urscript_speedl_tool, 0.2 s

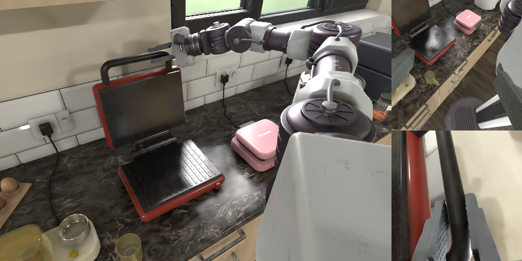R -137 313 757, -94 31 12, -24 -89 39, 22. L -139 93 47, 35 54 77, 88 9 -46, 104. Camera 1574, 2 63 78, 100 -3 0

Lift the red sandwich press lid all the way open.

speedl(in_tool([0.000, 0.005, 0.000, 0.00, 0.00, 0.00]), a=5) # right
rq_move(213) # right
speedl(in_tool([0.000, 0.000, 0.000, 0.00, 0.00, 0.00]), a=5) # left
rq_move(0) # left
